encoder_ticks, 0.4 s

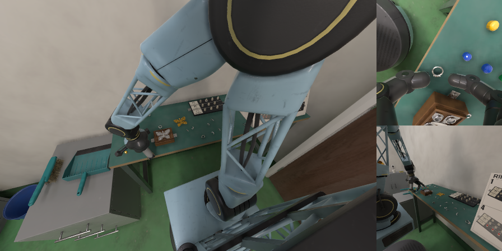R joints -3 6 43 134 -18 40 34, 402 275 23, 13 -5 -99, 91 41 10, 28, tips 0 -27 157, 30 125 157, 0 24 160, -30 125 157. Torso joints 257. Camera 12 177 624, 60 -22 -77, -35 -94 0
2016,2116,2532,3570,1843,2504,2440,28,0,-27,157,30,125,157,0,24,160,-30,125,157,257

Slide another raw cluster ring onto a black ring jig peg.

2001,2143,2521,3582,1801,2475,2482,28,0,-26,157,30,125,157,0,25,161,-30,125,157,257
